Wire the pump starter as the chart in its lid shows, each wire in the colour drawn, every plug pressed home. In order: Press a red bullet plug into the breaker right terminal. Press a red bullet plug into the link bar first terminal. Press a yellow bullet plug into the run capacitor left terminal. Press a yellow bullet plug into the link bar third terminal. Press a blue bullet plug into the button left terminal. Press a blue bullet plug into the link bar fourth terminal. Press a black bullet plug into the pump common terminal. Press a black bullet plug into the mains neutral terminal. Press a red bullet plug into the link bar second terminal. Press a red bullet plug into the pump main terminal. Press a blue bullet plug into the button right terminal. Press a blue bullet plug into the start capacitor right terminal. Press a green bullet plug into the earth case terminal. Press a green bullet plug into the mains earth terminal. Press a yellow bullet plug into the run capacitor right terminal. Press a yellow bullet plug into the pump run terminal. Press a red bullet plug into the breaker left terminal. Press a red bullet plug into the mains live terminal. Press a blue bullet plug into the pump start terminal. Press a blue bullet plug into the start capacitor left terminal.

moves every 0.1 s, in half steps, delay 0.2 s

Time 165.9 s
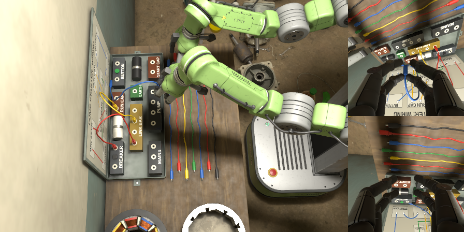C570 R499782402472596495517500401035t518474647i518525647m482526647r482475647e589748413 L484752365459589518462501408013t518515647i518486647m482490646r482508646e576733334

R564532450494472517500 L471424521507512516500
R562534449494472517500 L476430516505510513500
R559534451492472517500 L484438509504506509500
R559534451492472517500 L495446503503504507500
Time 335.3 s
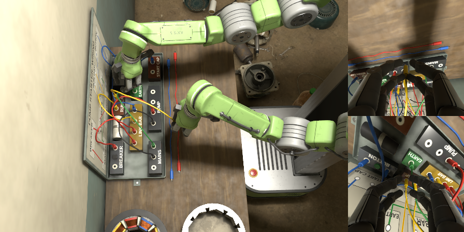C570 R457782386475596486555502417013t518486647i518515647m482515646r482485646e546737407 L499782344475597505480500402012t518514647i518486647m482491646r482509646e582756324

R606492541499538494500i500499500
R615496524501540496500 L501498506
R620500513501540496500 L499496545500502502500
R616502512501540496500 L494496587500504502500
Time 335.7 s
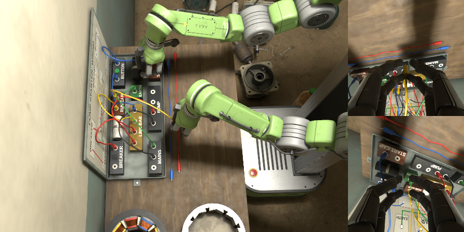C570 R479780394474596492531501405013t518486647i518514647m482514646r482486646e564747411 L498782346475597505480500402012t518514647i518486647m482491646r482509646e582755325

R591504531500532498500 L481500600500504500500
R563506560500522498500 L465506591500504500500
R532508591501512496500 L441518565
R512506601500506498500 L424530541
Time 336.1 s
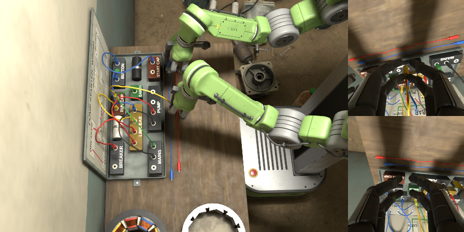C570 R496781400473596497512500401012t518486647i518514647m482514646r482486646e582752413 L495782363475597505477499403012t518514647i518486647m482491646r482509646e575753332

R502504568 L428538522502500500500
R501502525 L447538511
L473528502
R505498497 L490516498
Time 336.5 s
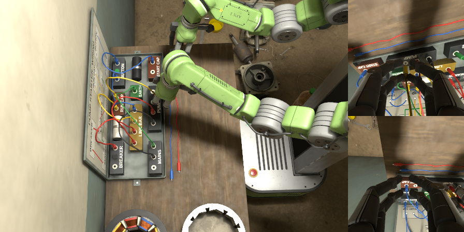C570 R496782414474596497510500400012t518486647i518514647m482514646r482486646e584753417 L480790370476597505477500403012t518514647i518486647m482491646r482509646e564751337

L498508498
hold
hold
hold
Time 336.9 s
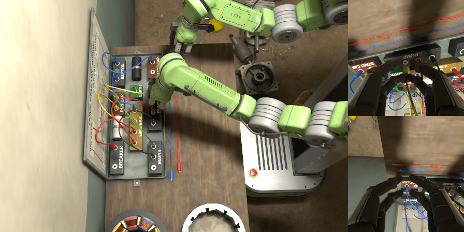C570 R497782414474596498510500400012t518486647i518514647m482514646r482486646e584753417 L479792370475597506477500403012t518514647i518486647m482491646r482509646e563751337

hold
hold
L503498496
R502498498
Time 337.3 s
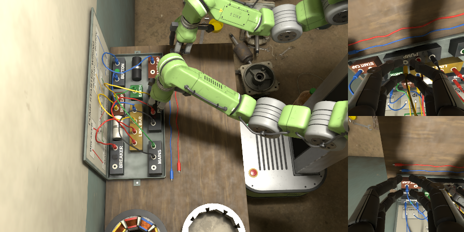C570 R497782414474596498510500400012t518486647i518514647m482514646r482486646e584753417 L479792370475597506477500403012t518514647i518486647m482491646r482509646e563751337

hold
hold
L504502501498500502500
L504508501496500501500
R502498498 L504512499496500501500
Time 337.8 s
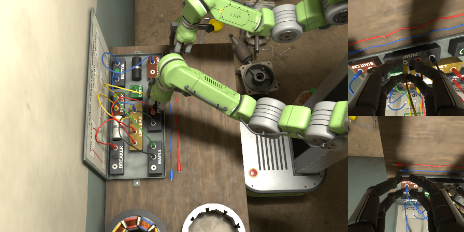C570 R497782414474596498510500400012t518486647i518514647m482514646r482486646e584753417 L479792370474597505477499403012t518514647i518486647m482491646r482509646e563751337

L504512499
L504512499
L502510498
L504512499
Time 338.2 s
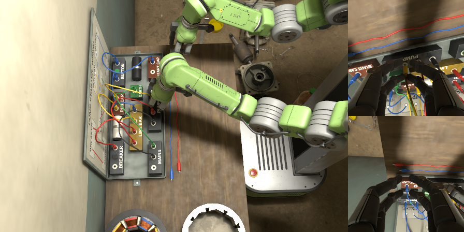C570 R497782414474596498510500400012t518486647i518514647m482514646r482486646e584753417 L479795370474596503477497403012t518514647i518486647m482491646r482509646e564752337

L507516497
L507514497
hold
hold
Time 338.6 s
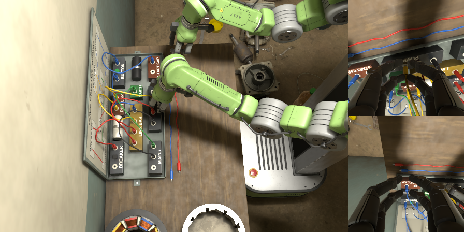C570 R497782414474596498510500400012t518486647i518514647m482514646r482486646e584753417 L480796370473596504477497403012t518514647i518486647m482492645r482510646e565753337

hold
L504518499
L506528499
L509534498m500507498
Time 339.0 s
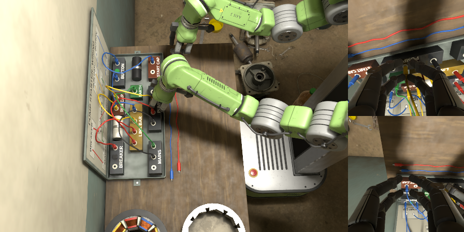C570 R497782414474596498510500400012t518486647i518514647m482514646r482486646e584753417 L479796370472596504477497403012t518514647i518486647m482493645r482510646e565753337

L509538496
L505530495
hold
L508530493
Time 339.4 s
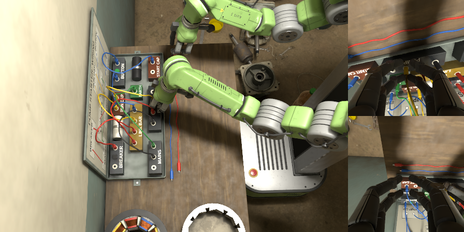C570 R497782414474596498510500400012t518486647i518514647m482514646r482486646e584753417 L480798370471596504477497403012t518514647i518486647m482493644r482510646e566754336

hold
R498500498500496498500 L507528495m500492503r500504501
R498504498505480495500 L505518495499500494500m500491503r500505501
R498508498510462492500 L505506497499500496500m500490504r500506501
R500510498513452488500 L498476500500500502500
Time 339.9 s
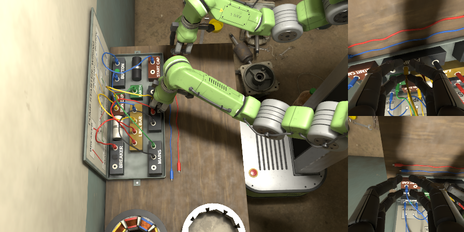C570 R497782414475597498516502401012t518486647i518514647m482514646r482486646e583752417 L481800370473596504476497403012t518514647i518486647m482488646r482512646e567754336

R502508498513450488500 L506460499501500504500m500501500r500504501
R503506496512450490500 L524450495502500502500
R503508496512450490500 L543444491502500498500
R501508496513450488500 L563440481501502494500r500499500
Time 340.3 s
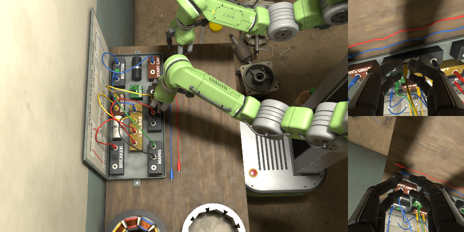C570 R497785414485599499554508416012t518486647i518514647m482514646r482486646e579749416 L483792369471596504477497403012t518514647i518486647m482485647r482516647e568754336

R497510495513450488500 L576444469498504491500r500498500
R497510495512450490500 L566460459491514486500
R497510495512448490500 L547478451484524480500
R495510493512450490500 L524496444476532477500
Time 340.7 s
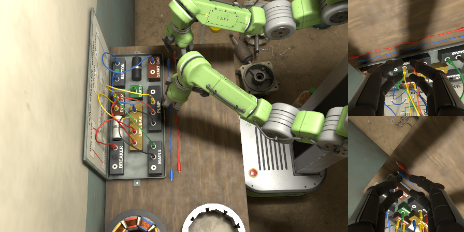C570 R496787413493600504581508442012t518486647i518514647m482514646r482486646e576745415 L496782363478597503470496405012t518514647i518486647m482485647r482515647e574753333

R495510493513450488500 L508506440470538475500
R495510493513450488500 L503510439469542473500
R496510491512450490500 L502512441469542473500
R498510491512450490500 L502512441468542475500
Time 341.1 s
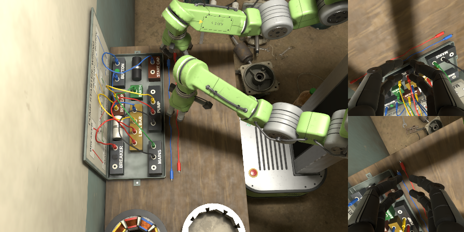C570 R495790412498599511597504476012t518486647i518514647m482514646r482486646e572742414 L498783350494599487443486419012t518514647i518486647m482485647r482515647e571746332

R498508491512454490500 L502512441468542477500
R499504494507470495500 L502510443468542477500
R501500496502488498500 L499512445468542475500
L501520447468542475500
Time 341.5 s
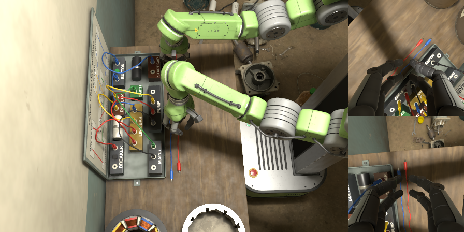C570 R494791411500598518600500502012t518486647i518514647m482514646r482486646e570740412 L499786339503595468422482440012t518514647i518486647m482486647r482515647e568739332

L501528447468542477500
L501540447468542477500
L501550447470542477500
L503558447470542475500
